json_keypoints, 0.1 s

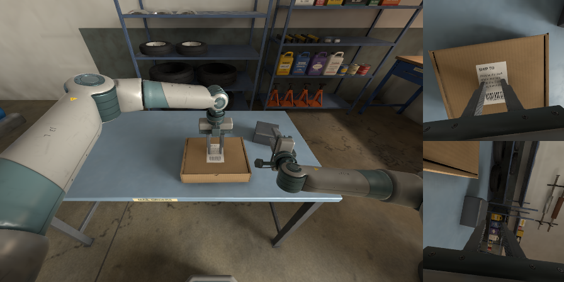R 655 -270 147, 97 -14 -19, 19 -3 98, 40. L 629 -16 76, 0 0 -100, 3 -100 0, 40. Base. Head 0 42. Camera 138 -1 581, 74 0 -67, 0 -100 0
{"right": {"points": [538.0, -253.1, 170.3, 648.8, -269.4, 117.8, 660.2, -270.9, 176.8]}, "left": {"points": [628.3, -16.1, 196.5, 629.4, -46.1, 76.5, 627.8, 13.8, 76.5]}, "base": [0.0, 0.0, 0.000], "head": [0.001, 0.733]}

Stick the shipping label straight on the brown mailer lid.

{"right": {"points": [538.1, -253.0, 170.1, 648.9, -269.2, 117.5, 660.4, -270.8, 176.6]}, "left": {"points": [627.9, -16.1, 199.3, 628.6, -46.1, 79.3, 627.1, 13.9, 79.4]}, "base": [0.0, 0.1, 0.000]}
